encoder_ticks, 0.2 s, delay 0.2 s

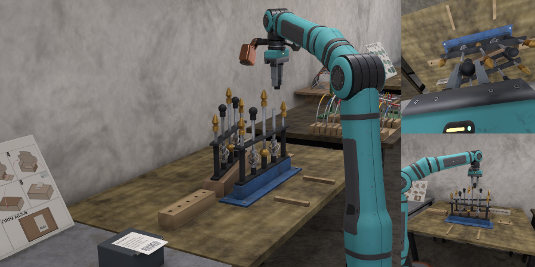R joints 32 5 75 0 100 -42, 595 -328 1145, 0 0 -100, -17 98 0, 30. Base. Camera -493 1232 1410, 67 -70 -23, -73 -68 -3
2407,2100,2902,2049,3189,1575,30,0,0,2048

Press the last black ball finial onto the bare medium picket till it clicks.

2412,2134,2914,2048,3141,1570,0,0,0,2048
